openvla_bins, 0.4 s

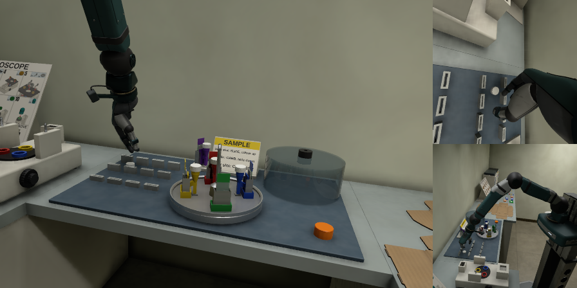R -225 9 840, 35 93 11, -50 9 86, 19, tips 15 23 124, 16 70 125, 6 43 74. Base. Camera 313, 7 -96 -26

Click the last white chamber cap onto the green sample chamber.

128 131 129 130 127 127 48 128 128 128 128 128 128 128 128 128 128 128 128
